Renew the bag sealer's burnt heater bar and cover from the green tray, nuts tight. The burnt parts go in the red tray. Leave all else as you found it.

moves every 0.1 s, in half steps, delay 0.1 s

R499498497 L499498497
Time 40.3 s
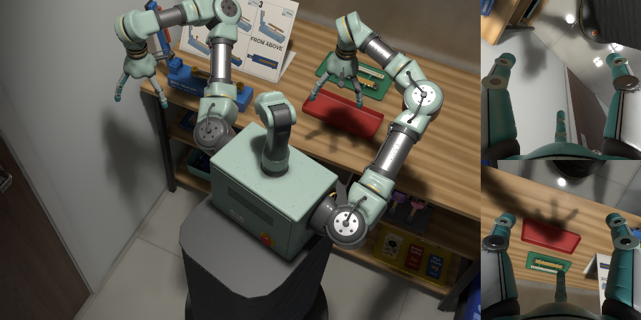C553 R580791528500600500425500566142t500418647i571541647m429541647e619742470 L435785522500600500576500435142t500582647i571459647m429459647e493742557

B500500502
B500500508
B501500516
B501500525
B502500533
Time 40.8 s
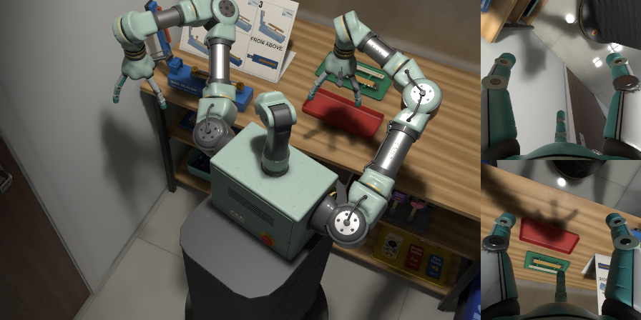C553 R578791529500600500423500564142t500418647i571541647m429541647e618742472 L434785520500600500577500436142t500582647i571459647m429459647e490743556

B502501541
L500496496 B503501549
B502501556
B503500562
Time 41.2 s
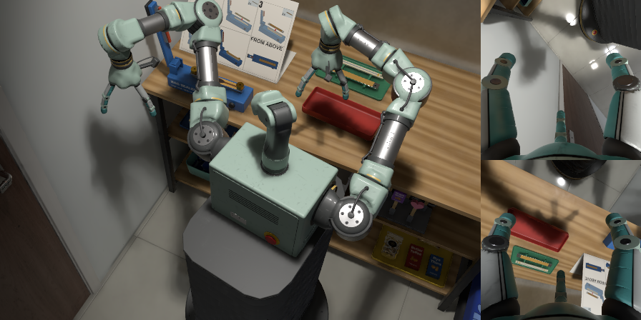C553 R567791536500600500417500555142t500418647i571541647m429541647e613742483 L425785511500600500583500445142t500582647i571459647m429459647e477743553

B503501568
B504501574
B504501579
B504500582
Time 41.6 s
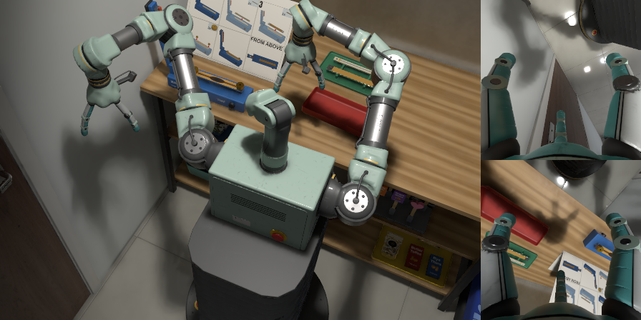C553 R545791544500600500407500536142t500418647i571541647m429541647e599742505 L410785489500600500593500464142t500582647i571459647m429459647e449742539

B504501585
R503496495 B504501587
B504501589
L501498498 B504501590
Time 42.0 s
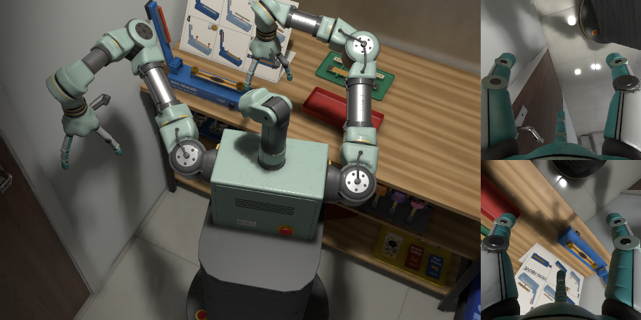C553 R521791547500600500401500516142t500418647i571541647m429541647e585742518 L401785466500600500599500484142t500582647i571459647m429459647e432742525

B504501590
B504501589
B504501587
B504501584
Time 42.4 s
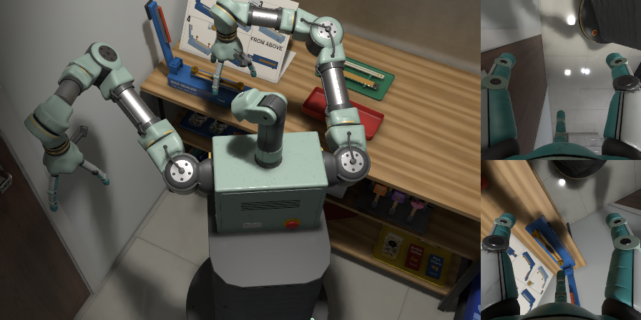C553 R493791545500600500400500491142t500418647i571541647m429541647e562742532 L397785436500600500600500509142t500582647i571459647m429459647e412742501

B504501581
B504501577
B504501572
B503501566
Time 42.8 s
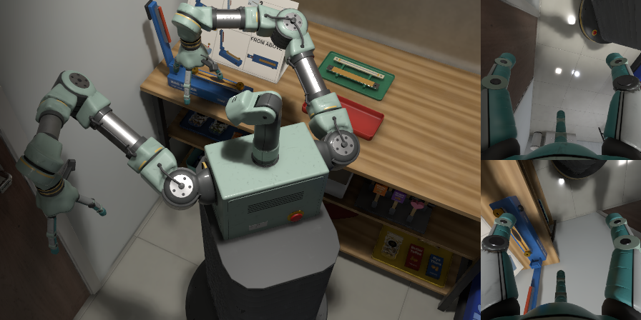C553 R468791536500600500405500469142t500418647i571541647m429541647e538742540 L400785409500600500595500532142t500582647i571459647m429459647e399742475

B503501560
B502500553
B502500545
B502500538
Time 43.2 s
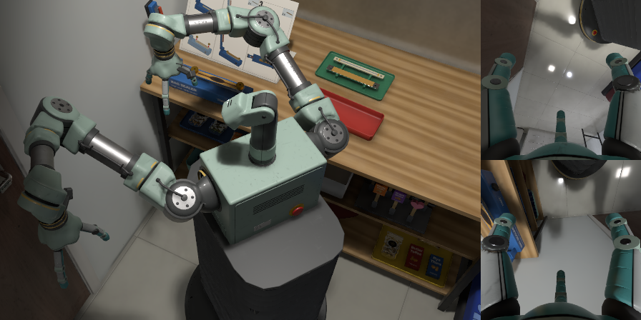C553 R451791526500600500412500453142t500418647i571541647m429541647e520742542 L406785389500600500588500548142t500582647i571459647m429459647e394742455

B502501530
B501500522
B500500513
hold
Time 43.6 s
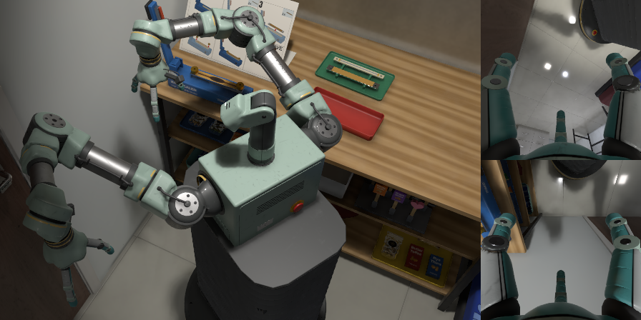C553 R443791520500600500417500445142t500418647i571541647m429541647e510742542 L410785379500600500583500555142t500582647i571459647m429459647e392742444

hold
hold
hold
hold
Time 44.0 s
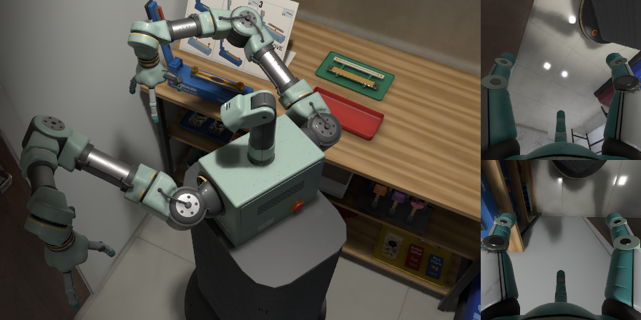C553 R443791519500600500417500444142t500418647i571541647m429541647e509742542 L411785378500600500583500556142t500582647i571459647m429459647e392742442

hold
hold
R515502509500498500500t500506500i495497500m505497500
R530508521500496500500t500512500i490494500m510494500
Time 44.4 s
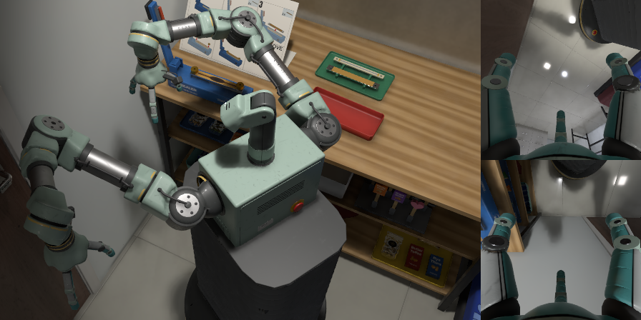C553 R443791519500600500417500444142t500418647i571541647m429541647e509742542 L411785378500600500583500556142t500582647i571459647m429459647e392742442

R548518537500494500500t500511500i490494500m510494500
R563524551500490500500t500509499i491495499m509495499
R576528563500488500500t500506500i491495500m509495500
R586528574500484500500t500505500i490495500m510495500
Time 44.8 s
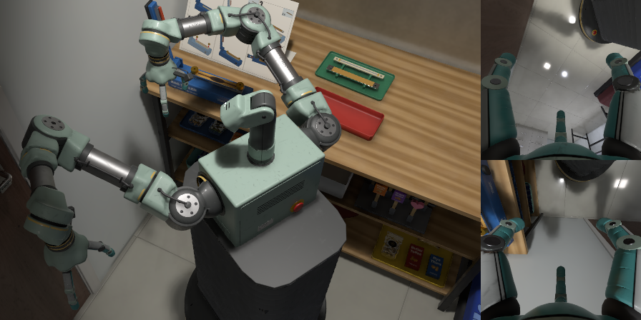C553 R453795528500600500420500439115t500433647i557533647m443533647e519744550 L411785378500600500583500556142t500582647i571459647m429459647e392742442

R590528579500484500500t500506500i490494500m510494500
R588524583500484500500t500507500i490494500m510494500
R588522583500484500500t500508500i490494500m510494500
R588520583500484500500t500508500i490494500m510494500
